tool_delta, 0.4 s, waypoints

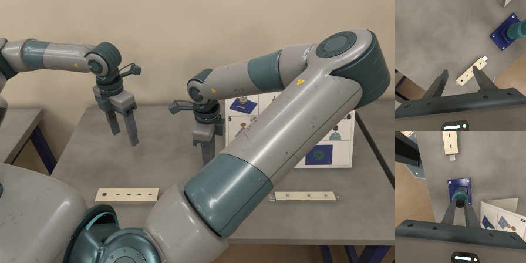R -2 660 634, 1 100 0, 27 0 96, 24. L -260 616 718, 0 100 0, 77 0 -64, 77. Base. Camera 1654, -4 65 76, 100 6 0

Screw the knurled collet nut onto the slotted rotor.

R501500501500500500514 L500500500 B500500500
